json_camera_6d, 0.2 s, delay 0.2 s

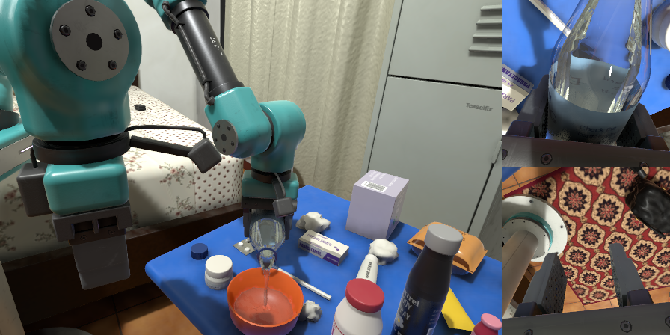R -142 81 291, -4 92 38, 44 36 -82, 46. L 29 111 556, -4 94 34, -100 -6 3, 59. Camera 1025, 4 -92 -38
{"right": {"position": [-0.142, 0.081, 0.291], "rotation": [0.896, -0.134, 0.424, 0.442, 0.358, -0.822], "gripper": 0.046}, "left": {"position": [0.029, 0.111, 0.556], "rotation": [-0.049, 0.341, -0.939, -0.998, -0.059, 0.031], "gripper": 0.059}}

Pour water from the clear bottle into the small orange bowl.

{"right": {"position": [-0.142, 0.081, 0.291], "rotation": [0.896, -0.134, 0.423, 0.442, 0.358, -0.823], "gripper": 0.046}, "left": {"position": [0.028, 0.104, 0.552], "rotation": [-0.042, 0.179, -0.983, -0.998, -0.058, 0.032], "gripper": 0.057}}
